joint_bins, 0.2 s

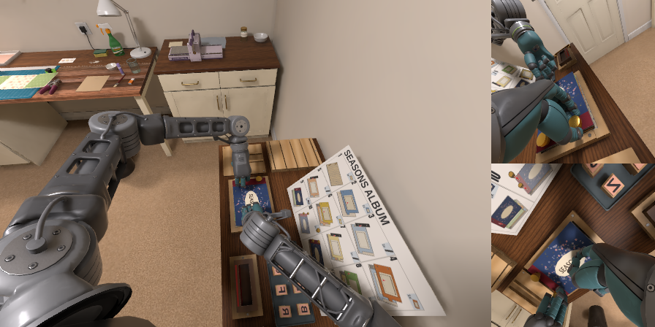R joints 63 2 -95 97 37 -59 -137, 408 254 80, 47 84 -26, -12 -24 -96, 0, tips 33 78 94, 29 110 121, 5 40 64, -10 37 58. L joints 64 64 -83 84 116 -82 -108, 450 357 30, 0 1 -100, 52 86 1, 20, tips 16 -30 124, 24 -64 126, 6 -64 126, -10 -40 65. Torso joints 436. Base. Head 48 55. Camera 209 54 686, 39 43 -81, 74 -67 0

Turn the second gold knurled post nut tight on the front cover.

128 128 128 128 128 128 128 0 128 128 128 128 128 128 128 128 128 128 128 128 130 121 128 121 125 115 116 40 128 125 127 127 130 127 128 129 127 128 128 128 128 128 128 128 128 128
